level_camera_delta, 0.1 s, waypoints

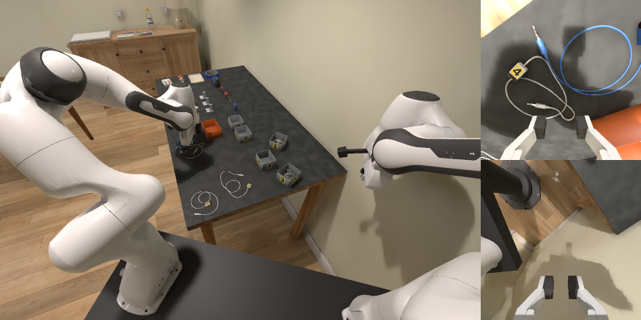R 411 514 420, 0 100 0, 36 0 93, 17. L -241 659 767, 0 100 0, 10 0 99, 35. Camera 714, 0 73 68, 100 0 0

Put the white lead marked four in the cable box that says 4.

R500500500 L501539500500499500500
